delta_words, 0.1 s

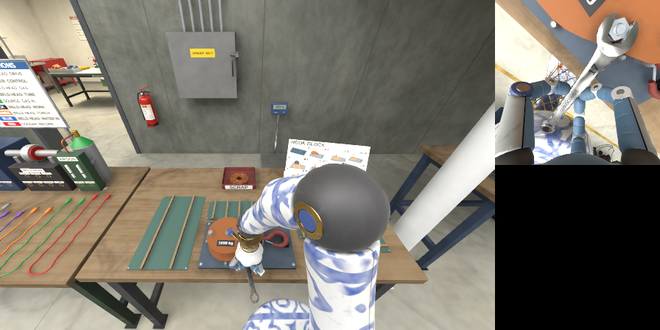R 4 678 301, -1 100 1, 96 1 27, 12, tips 0 -20 133, 5 9 133, -8 8 132. Base. Camera 745, 0 60 80, 100 0 0

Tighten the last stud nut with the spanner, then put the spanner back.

R left 5 near 1 cw 1 close 12t500505497i495489494m506493495 B500500500
